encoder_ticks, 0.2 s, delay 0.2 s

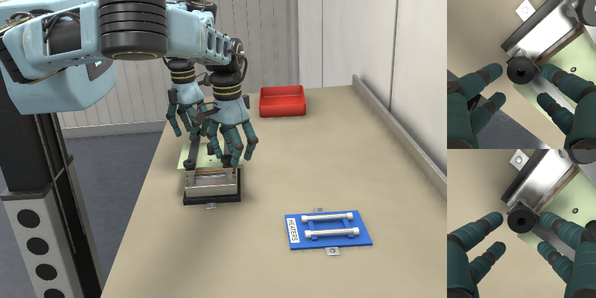R joints 106 37 -119 115 94 -67 -56, 408 -117 102, 0 0 -100, -65 76 0, 37, tips 19 -26 131, 19 27 131, -19 26 131, -19 -26 131. L joints 78 27 -93 127 -104 89 58, 297 32 101, -1 0 -100, 75 -67 0, 38, tips 18 27 131, 19 -27 131, -19 -26 131, -19 26 131. Torso joints 779. Base. Camera 459 -1001 530, -7 90 -42, 99 4 -9
3252,2466,697,3352,3117,1281,1408,37,19,-26,131,19,27,131,-19,26,131,-19,-26,131,2936,2360,985,3493,869,3064,2711,38,18,27,131,19,-27,131,-19,-26,131,-19,26,131,779,0,0,2048

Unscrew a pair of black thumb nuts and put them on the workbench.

3273,2501,670,3361,3121,1289,2125,37,19,-26,131,19,26,131,-19,26,131,-19,-26,131,2990,2402,937,3536,887,3024,1975,38,18,27,131,19,-27,131,-19,-26,131,-19,26,131,779,0,0,2048
